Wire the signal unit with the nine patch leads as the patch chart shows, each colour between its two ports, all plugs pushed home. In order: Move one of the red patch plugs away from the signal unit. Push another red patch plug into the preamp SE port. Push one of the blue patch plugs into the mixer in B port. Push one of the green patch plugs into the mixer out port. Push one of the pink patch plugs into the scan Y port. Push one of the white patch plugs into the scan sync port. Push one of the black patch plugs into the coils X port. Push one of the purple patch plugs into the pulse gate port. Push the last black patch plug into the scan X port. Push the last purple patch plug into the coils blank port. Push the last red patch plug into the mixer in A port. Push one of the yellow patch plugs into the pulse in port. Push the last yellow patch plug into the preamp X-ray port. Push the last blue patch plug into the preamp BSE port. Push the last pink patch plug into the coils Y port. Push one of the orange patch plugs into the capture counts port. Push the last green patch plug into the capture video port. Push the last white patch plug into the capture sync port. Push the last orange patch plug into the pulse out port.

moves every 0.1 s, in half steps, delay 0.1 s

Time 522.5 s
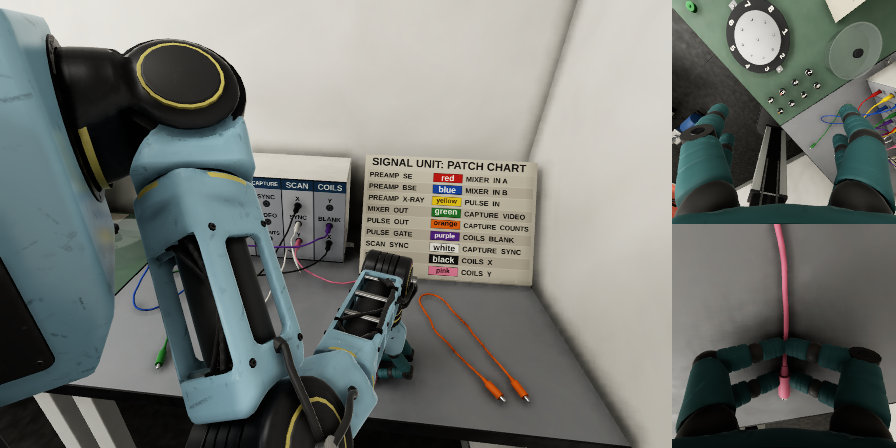C529 R523637351502600503594500467000t519495608i519507608m481511606r481489606e491570280 L335545383500600500569500573112t519566631i519434631m481434631r481566631e326485307

R501478498
R501466498
R501458498t500510492
R501460498
R501468498i500484486
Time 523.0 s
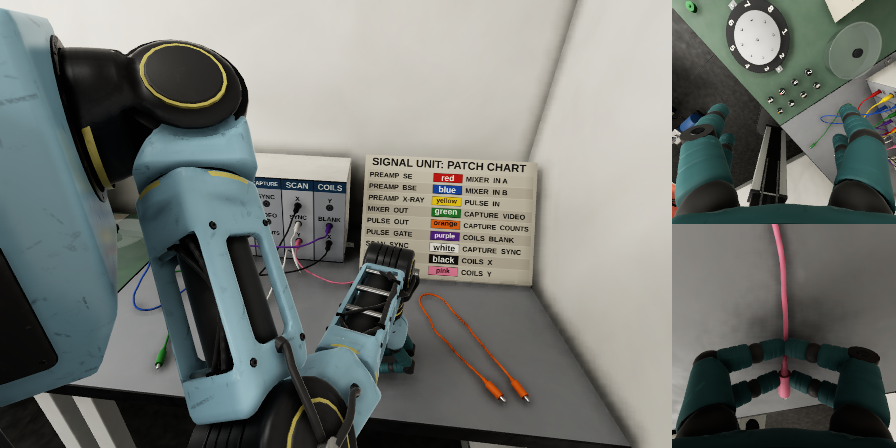C529 R523633351502600503594500467000t519495608i519506608m481511607r481490607e492569279 L335544383500600500569500573112t519566631i519434631m481434631r481566631e326485307

R501478498
hold
R499494497
hold
hold
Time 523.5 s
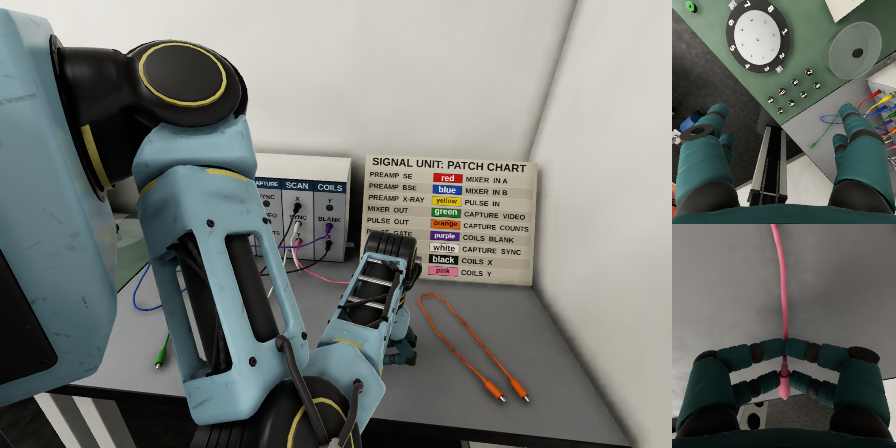C529 R523628351502600503594500467000t519495608i519506608m481511607r481490607e492568278 L335544383500600500569500573112t519566631i519434631m481434631r481566631e326485307

hold
R498492499500492500500
R496482500500478500500
R489466502500450500500e515484493
R483452506500422500500e519482494
R475442514500398500500e522488499
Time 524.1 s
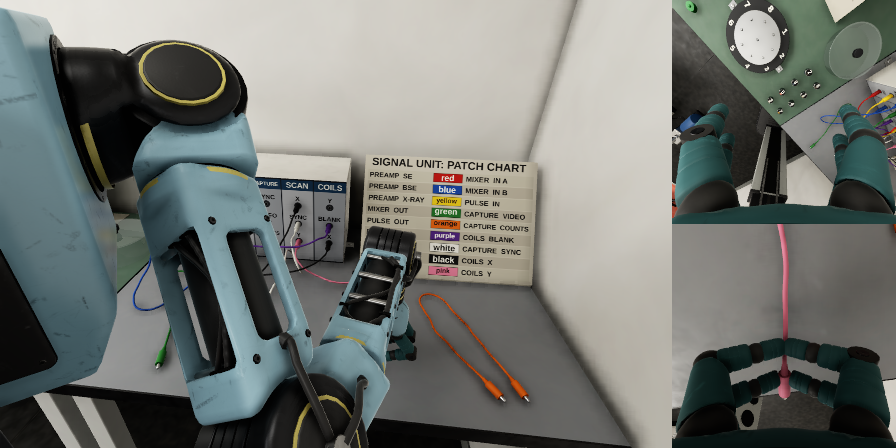C529 R522625351501600503599499483000t519495608i519506608m481511607r481490607e494566277 L335544383500600500569500573112t519566631i519434631m481434631r481566631e326485307

R472438524502386501500e537482505
R469438531500380500500e543490516
R469440538500380500500e552490526
R466444545500380500500
R464448551500380500500
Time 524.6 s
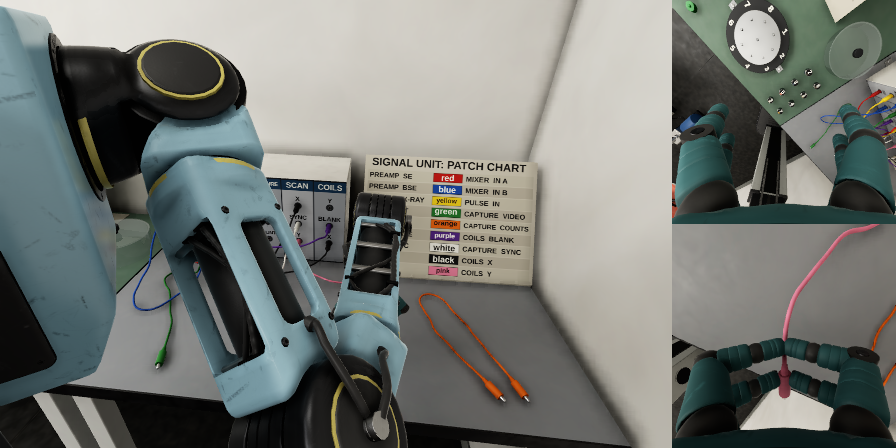C529 R516614356499600504585499553000t519495608i519506608m481511607r481490607e501564279 L335545383500600500569500573112t519566631i519434631m481434631r481566631e326485307

R463452554500378500500
R462456556500378500500
R460460558500380500500
R458464557502380501500
R457468559502380501500
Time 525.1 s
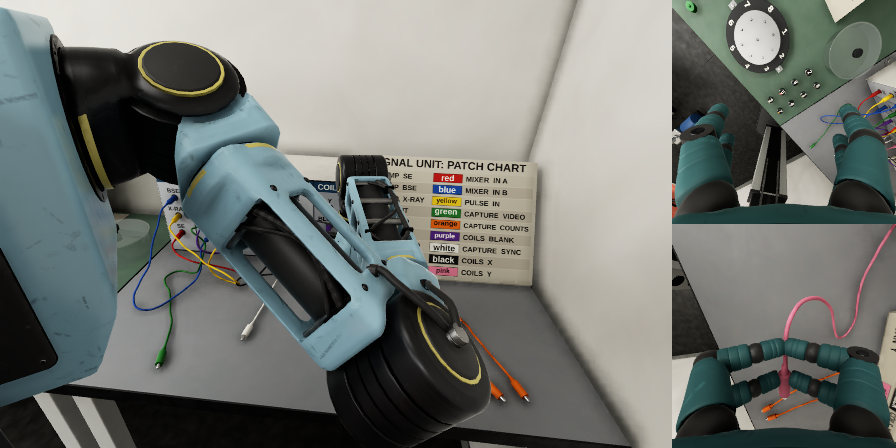C529 R508604369498600501507499600000t519495608i519506608m481511607r481490607e520558294 L335544383500600500569500573112t519566631i519434631m481434631r481566631e326485307

R461472560502380501500
R464476561500380500500
R468478565501378498500e535482596
R473482567501378498500e527484595
R475486572503380499500
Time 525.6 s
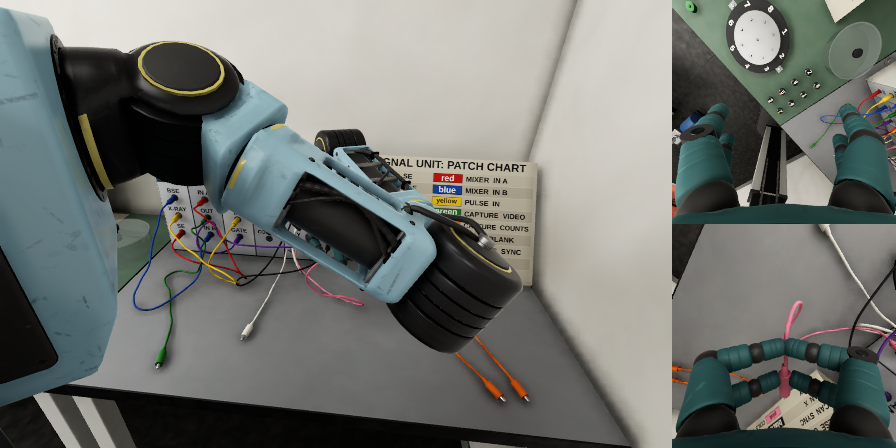C529 R501599380498600499435499576000t519495608i519506608m481511607r481490607e528553309 L335544383500600500569500573112t519566631i519434631m481434631r481566631e326485307

R481490585503392499500
R485494599503408499500
R491500612503440499500
R494504613503468499500
R500506598
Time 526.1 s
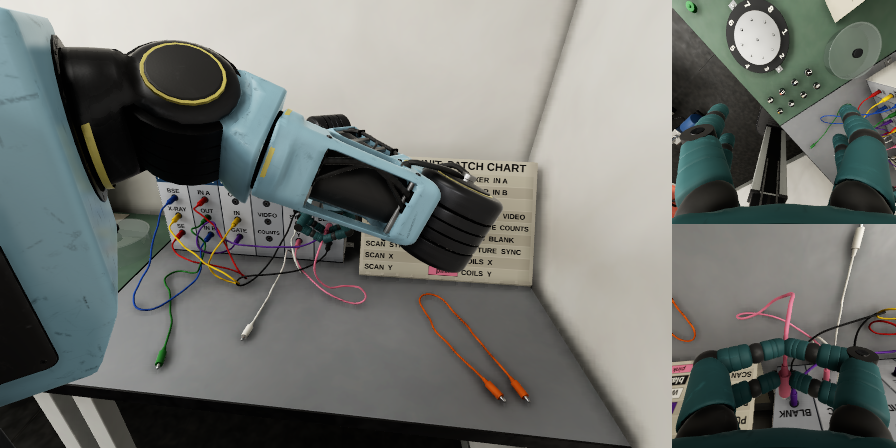C529 R497598401500600498401500511000t519495608i519506608m481511607r481490607e531545336 L335544383500600500569500573112t519566631i519434631m481434631r481566631e326485307

R502504575
R504502546
R502500524
hold
hold
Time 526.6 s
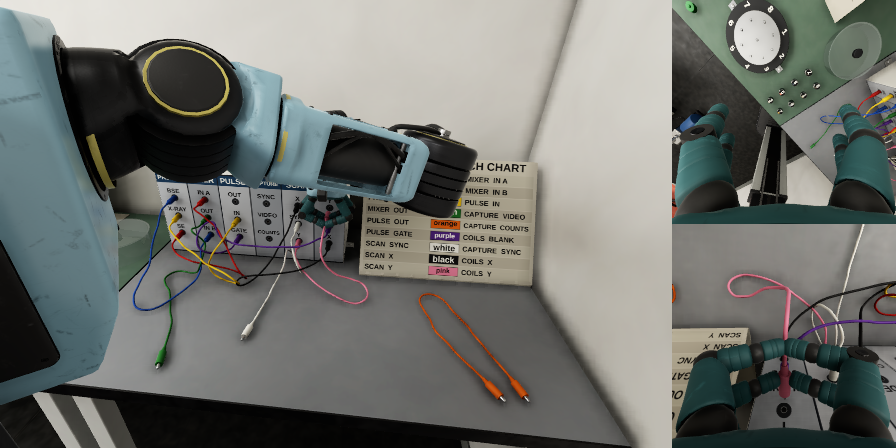C529 R497599414500600498400500508000t519495608i519506608m481511607r481490607e530540346 L335544383500600500569500573112t519566631i519434631m481434631r481566631e326485307

hold
hold
R501498503503502499500
R501498509
R501498513
R501498513502500501500
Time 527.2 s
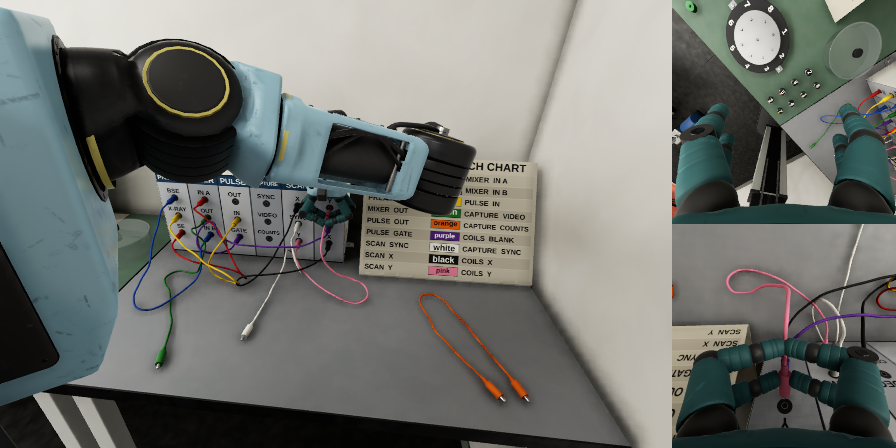C529 R498599416500600500400500509000t519495608i519506608m481511607r481490607e530540347 L335544383500600500569500573112t519566631i519434631m481434631r481566631e326485307

R502498511
hold
R500496504
hold
R499498502
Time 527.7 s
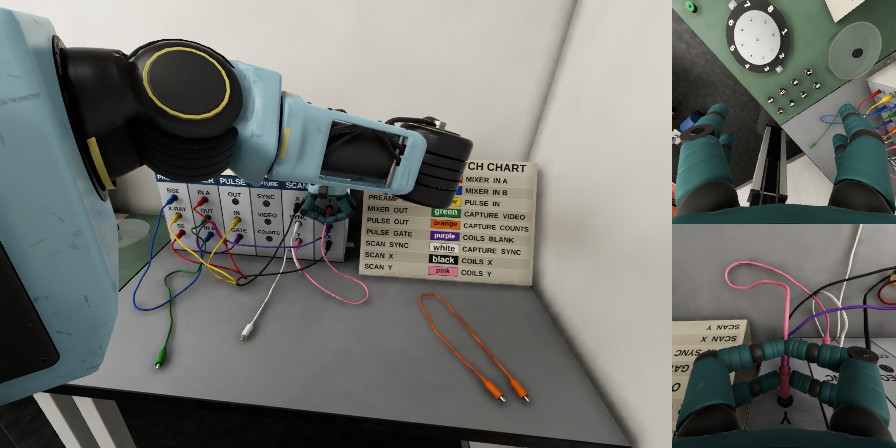C529 R498599418500600500400500509000t519495608i519506608m481511607r481490607e530539348 L335544383500600500569500573112t519566631i519434631m481434631r481566631e326485307

hold
hold
R500498500
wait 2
R500498500
R499498502
hold
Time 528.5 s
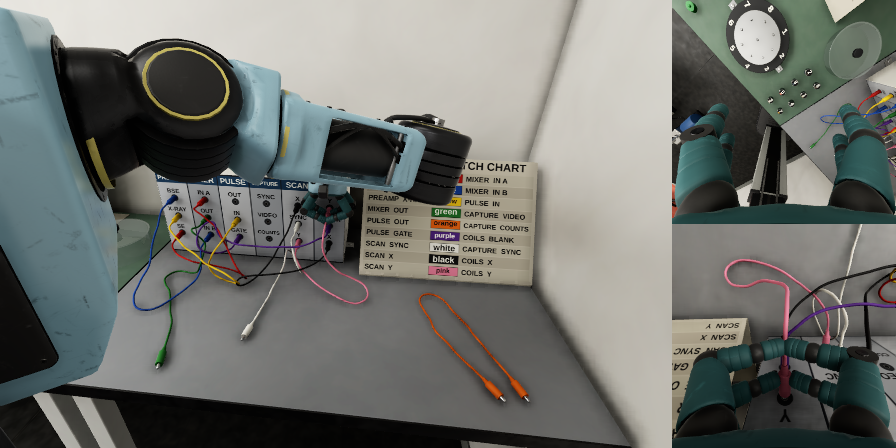C529 R498599419500600500400500509000t519495608i519506608m481511607r481490607e529538349 L335544383500600500569500573112t519566631i519434631m481434631r481566631e326485307

R501498503
R500498504
R500498504
hold
hold
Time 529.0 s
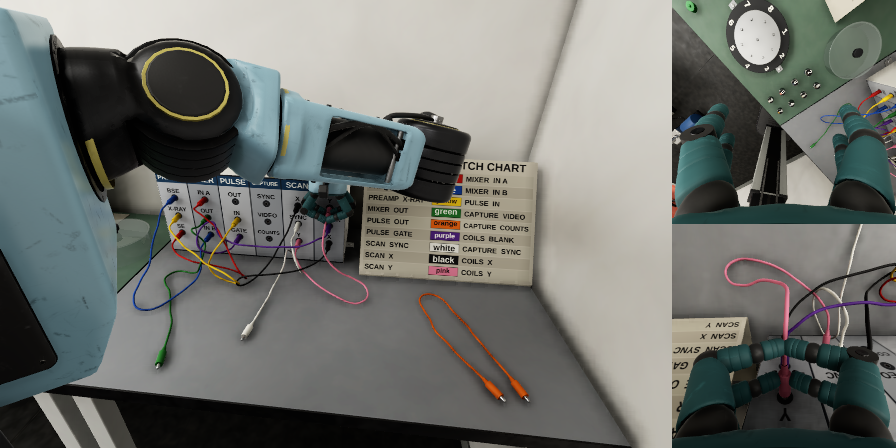C529 R498599419500600500400500509000t519495608i519506608m481511607r481490607e529538350 L335544383500600500569500573112t519566631i519434631m481434631r481566631e326485307

R500498504
R500498506
R501498509
R502498511
R501498515
R502498518
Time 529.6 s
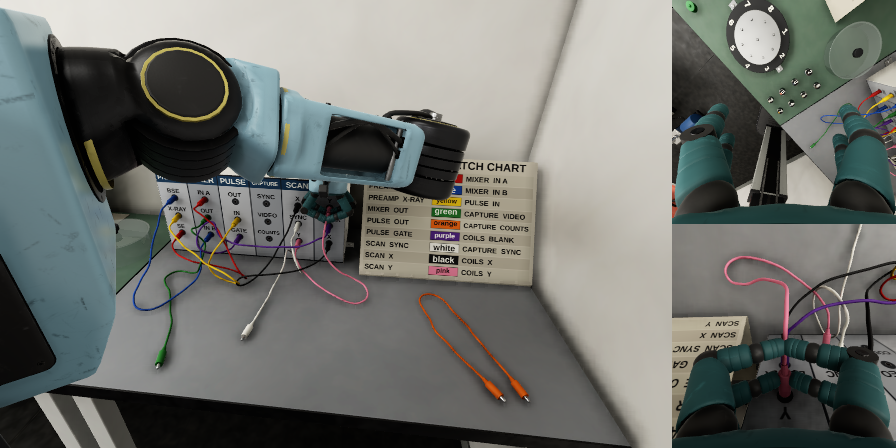C529 R498599420500600500400500509000t519495608i519506608m481511607r481490607e529537350 L335544383500600500569500573112t519566631i519434631m481434631r481566631e326485307

R501498520
R503498516
R501498513
hold
R501498509
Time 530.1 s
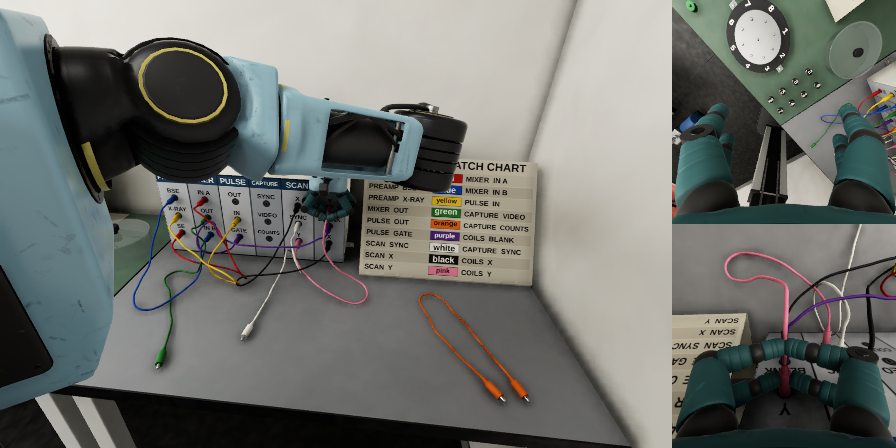C529 R498599421500600501400500509000t519495608i519506608m481511607r481490607e529535352 L335544382500600500569500573112t519566631i519434631m481434631r481566631e326486307

R501498503
R501498498
R500498496
hold
hold
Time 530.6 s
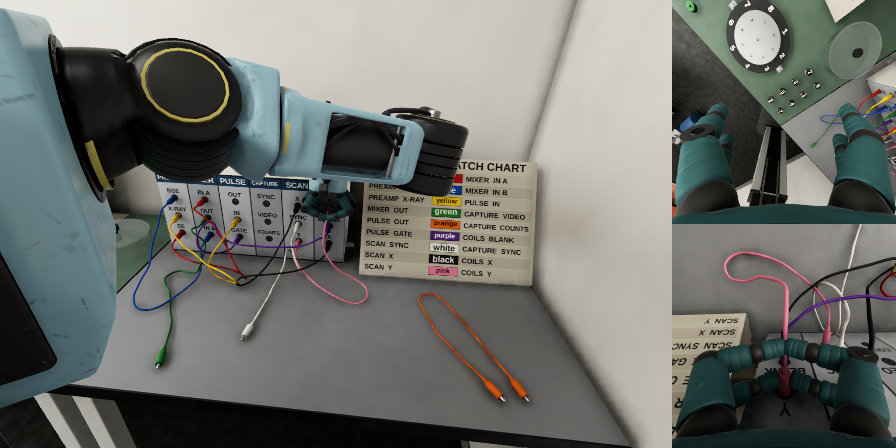C529 R498599421500600501400500509000t519495608i519506608m481511607r481490607e529537351 L335544383500600500568500573112t519566631i519434631m481434631r481566631e326485307

hold
Ri500485487
R500498500t500504495i500491491m500490492r500510492
Rt500493500i500504499m500500499r500499499
Rt500486501i500514501m500508502r500490502
R500496500t500487502i500516502m500510502r500489502
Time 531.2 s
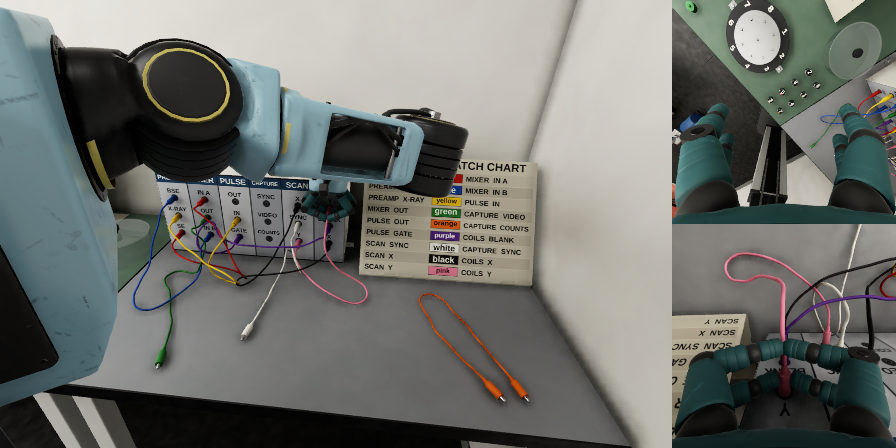C529 R498599421500600500400500509000t519491607i519507607m481513607r481488607e529537351 L335544383500600500568500573112t519566631i519434631m481434631r481566631e326485307

R500494500t500489502i500515502m500510502r500490502
R500484496t500495501i500506501m500504501r500496501
R499474491t500498500
R500466483i500499500e503502491
R500462472500504500500
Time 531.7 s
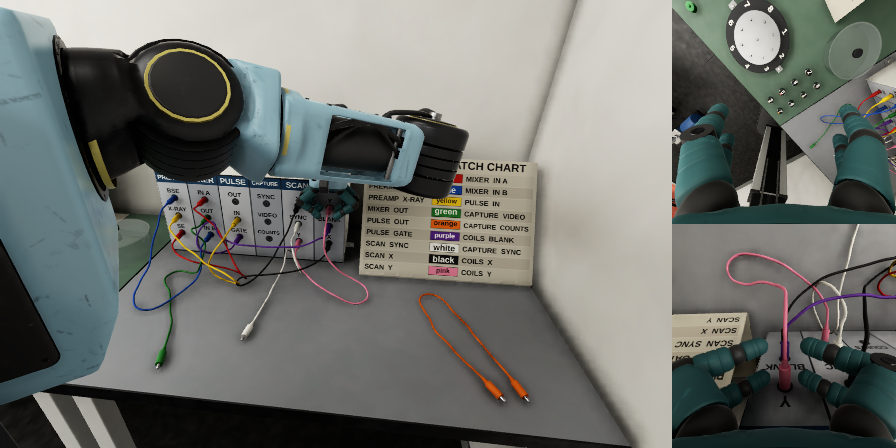C529 R498596421500600500400500509027t519479609i519522609m481522609r481478609e529537351 L335544383500600500569500573112t519566631i519434631m481434631r481566631e326485307

R511470442502522501500
R522480412502546501500
R536494396502576501500
R546506393499596502500e500562391
R555516397499608502500
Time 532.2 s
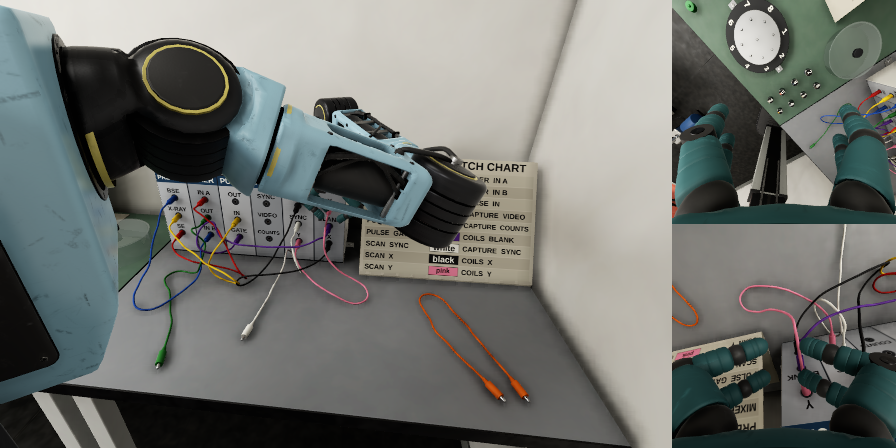C529 R503592405499600503409498542026t519479609i519521609m481521609r481479609e530549333 L335544383500600500569500573112t519566631i519434631m481434631r481566631e326485307

R564524396497608501500
R576530394497606501500
R583534392497602501500
R592538391497598501500
R598542391497596501500
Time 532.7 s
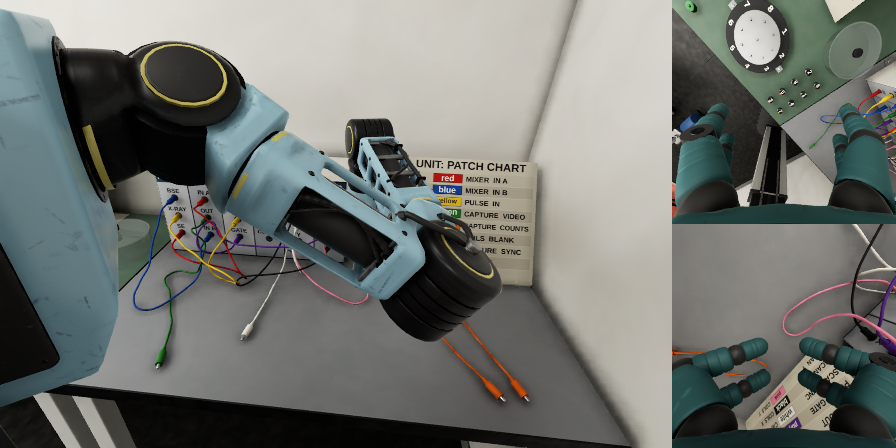C529 R518598385499600503462497592026t519479609i519521609m481521609r481479609e525558308 L335544383500600500569500573112t519566631i519434631m481434631r481566631e326485307

R604546391497592501500
R607550395497590501500
R610552398497588501500
R613556401497588501500
R615558404498588499500
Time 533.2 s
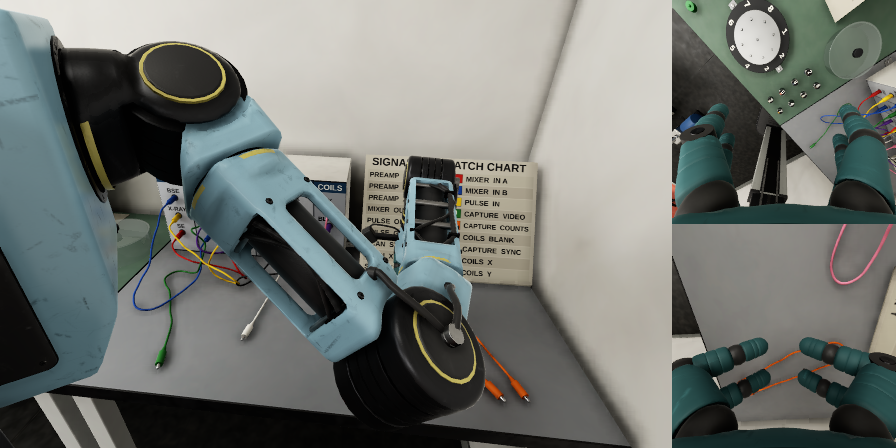C529 R538607366498600502518498598026t519479609i519521609m481521609r481479609e516561294 L335544383500600500569500573112t519566631i519434631m481434631r481566631e326486307

R613562408498590499500
R608566414498592499500
R602568425499594502500
R586568440500588500500
R566564454500576500500
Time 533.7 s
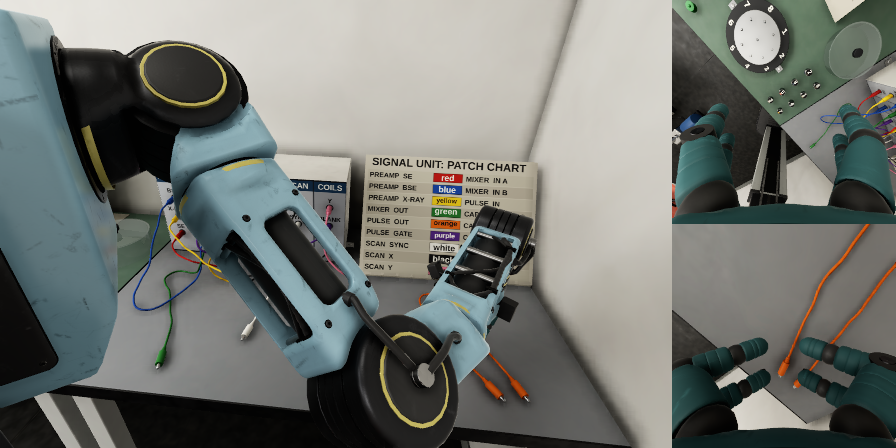C529 R560620349498600502573500568026t519479609i519521609m481521609r481479609e511565290 L335544383500600500569500573112t519566631i519434631m481434631r481566631e326486307

R541550470498552499500
R521534482499530497500
R507518492
R501508496501506498500
hold
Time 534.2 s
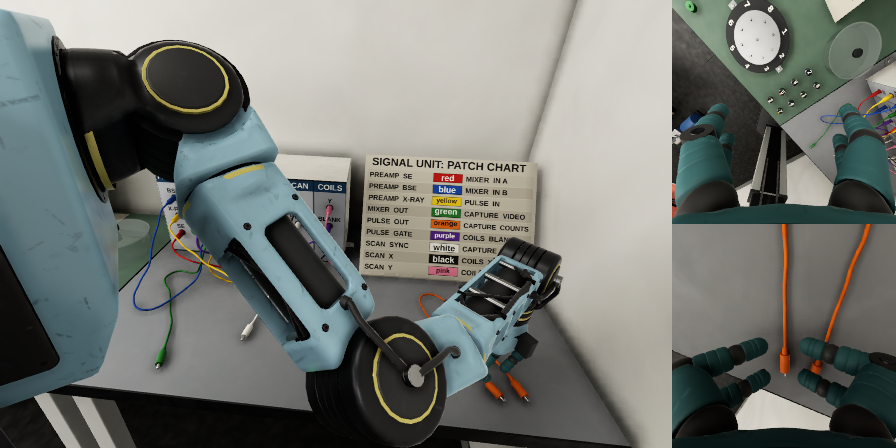C529 R567628344498600502590500543026t519479609i519521609m481521609r481479609e510568294 L335544383500600500569500573112t519566631i519434631m481434631r481566631e326486307

hold
hold
R501508498
R500516500
R500526500
R500532500
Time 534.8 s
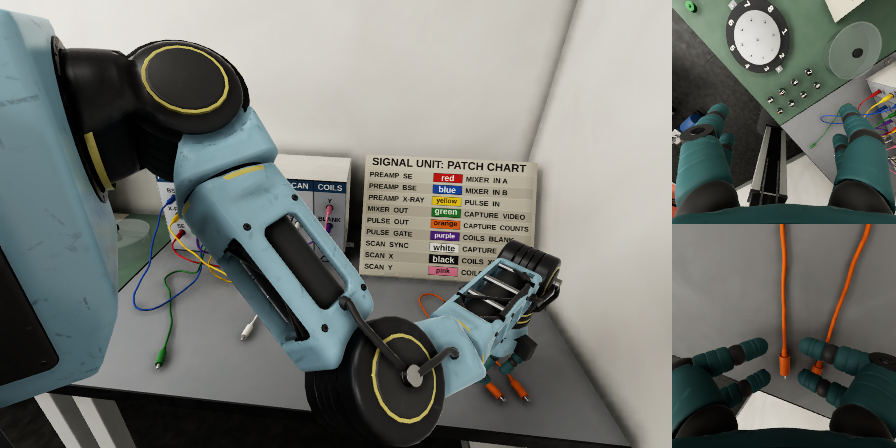C529 R568630344498600503590500543026t519479609i519521609m481521609r481479609e510568294 L335544383500600500569500573112t519566631i519434631m481434631r481566631e326486307

R500532500
R500528500
R501520498503502499500
R499514497
hold
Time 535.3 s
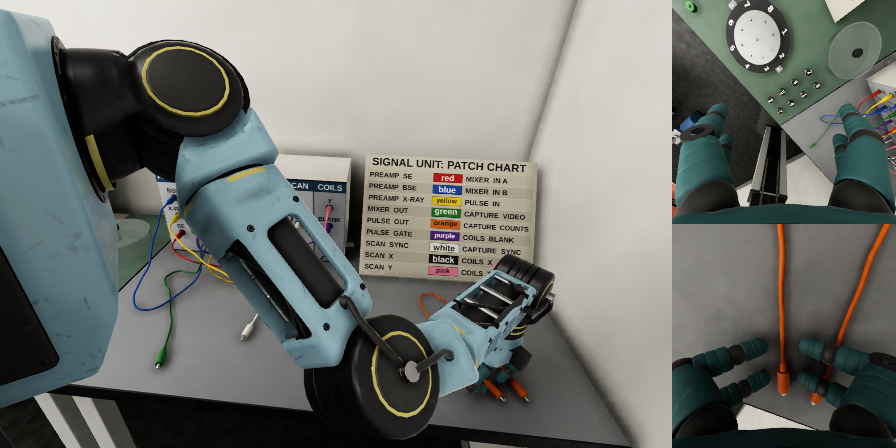C529 R568636345498600503590500543026t519479609i519521609m481521609r481479609e510570296 L335544383500600500569500573112t519566631i519434631m481434631r481566631e326486307

R499504497500500500500
hold
hold
hold
Rt500505500i500495500m500495500r500505500
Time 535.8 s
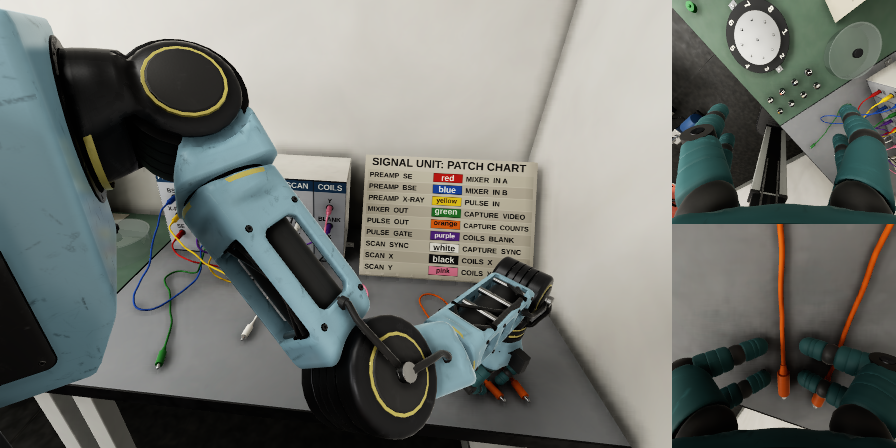C529 R568637345499600503591500542026t519479609i519521609m481521609r481479609e509570296 L335545383500600500569500573112t519566631i519434631m481434631r481566631e326486307

R499504497
R499506497t500505500i500495500
Rt500505500i500495500m500496501r500504501
R499506497t500505500i500495500m500496501r500504501
Rt500505500i500495500m500496501r500504501
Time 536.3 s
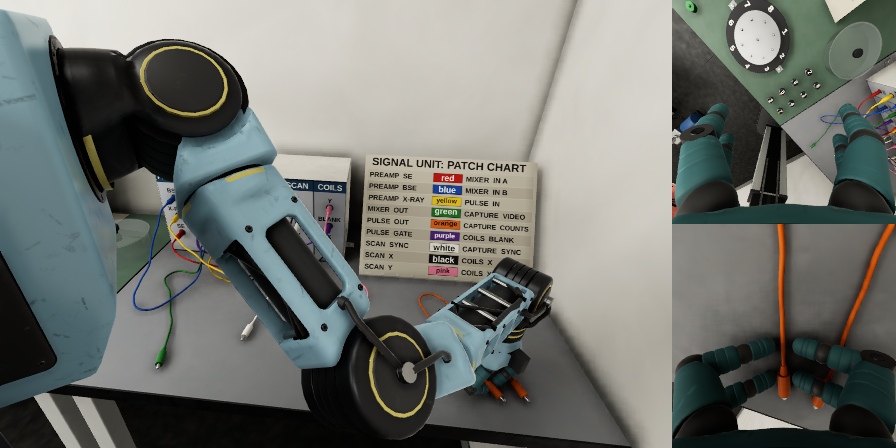C529 R568637345499600503591500542012t519486609i519515609m481515608r481485608e509570296 L335545383500600500569500573112t519566631i519434631m481434631r481566631e326486307

R501508498t500505500i500495500m500496501r500504501
Rt500505500i500495500m500501501r500499501
Rt500505500i500495500
Rt500505500i500495500
Rt500505500i500495500
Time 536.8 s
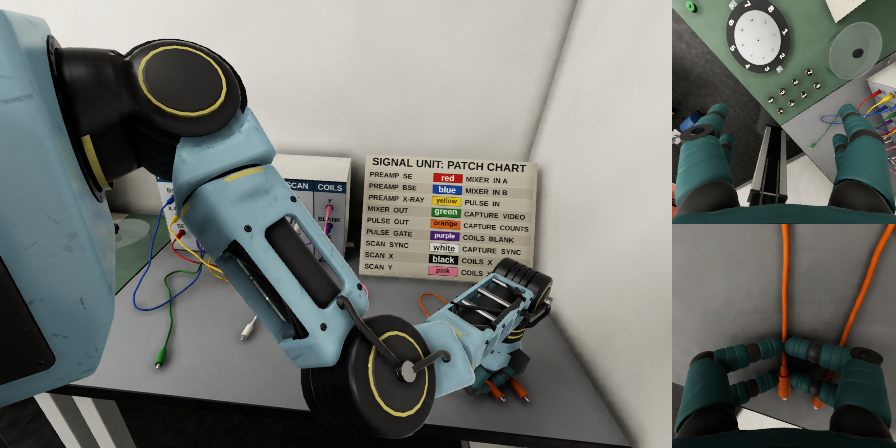C529 R568637345499600503591500542000t519493609i519508609m481513608r481487608e509570296 L335545383500600500569500573112t519566631i519434631m481434631r481566631e326486307

Rt500502499i500497498m500497500r500503500
Rt500506494i500490492m500490494r500510494
R499506497t500510490i500484485m500484488r500516488
R499500497t500511490i500483484m500484487r500516487
R499492497i500484486
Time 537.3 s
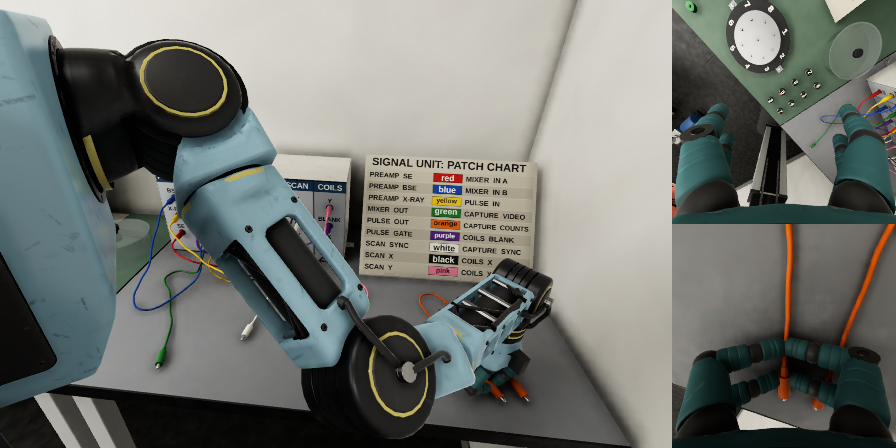C529 R568637345499600503591500542000t519495607i519506608m481511607r481489607e509570296 L335545383500600500569500573112t519566631i519434631m481434631r481566631e326486307

R499478497t500510492r500515489
R499464497
R499458497
R499458497m500485488r500515488
R499468497
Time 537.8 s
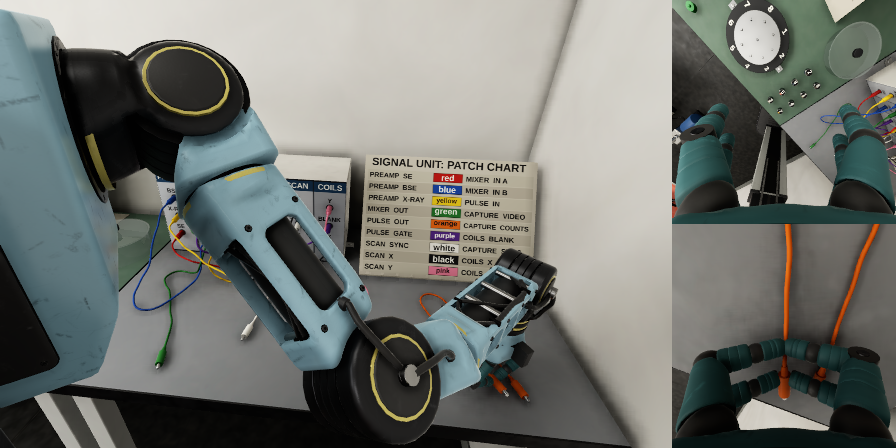C529 R568631345499600503591500542000t519495607i519506608m481511607r481489607e510569294 L335544383500600500569500573112t519566631i519434631m481434631r481566631e326486307

R501478498
R501486498
hold
hold
hold
